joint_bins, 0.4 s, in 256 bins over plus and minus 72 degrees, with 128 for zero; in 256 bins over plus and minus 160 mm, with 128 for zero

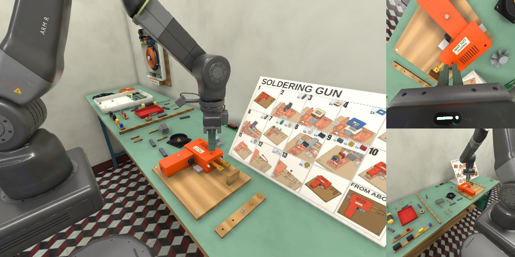R joints 17 43 93 0 44 -156, 490 -203 99, 0 0 -100, 66 75 0, 8. Torso joints 487. Base. Camera 179 -540 402, 52 72 -47, 79 -61 -5

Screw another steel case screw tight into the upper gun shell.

127 129 129 128 126 114 0 128 128 128 128
